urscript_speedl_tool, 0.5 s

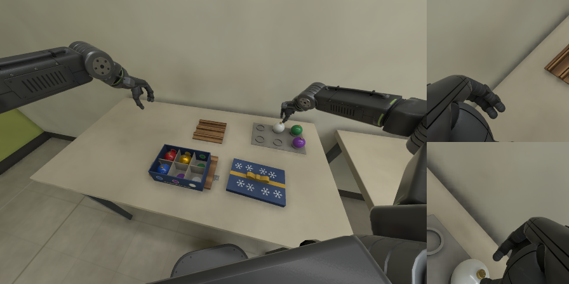R 334 437 539, 0 100 0, 7 0 100, 14, tips 13 21 104, 12 58 105, 5 37 62, -8 34 55, -18 33 50. L -254 305 468, 0 100 0, -29 0 -96, 38, tips 13 -14 104, 20 -64 105, 5 -64 105, -8 -34 56, -18 -33 50. Base. Camera 526, 0 75 66, 100 0 0

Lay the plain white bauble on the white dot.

speedl(in_tool([0.001, -0.001, 0.041, 0.00, 0.00, 0.02]), a=5) # right
rq_move(237) # right
set_thumb([0.000, 0.011, 0.000]) # right
set_index([0.001, -0.014, 0.000]) # right
set_middle([0.000, 0.000, 0.000]) # right
set_ring([0.000, 0.000, 0.000]) # right
set_little([0.000, 0.000, 0.000]) # right
speedl(in_tool([0.000, 0.000, 0.000, 0.00, 0.00, 0.00]), a=5) # left
rq_move(134) # left
set_thumb([0.000, 0.000, 0.000]) # left
set_index([0.000, 0.000, 0.000]) # left
set_middle([0.000, 0.000, 0.000]) # left
set_ring([0.000, 0.000, 0.000]) # left
set_little([0.000, 0.000, 0.000]) # left
set_base([0.000, 0.000, 0.000])
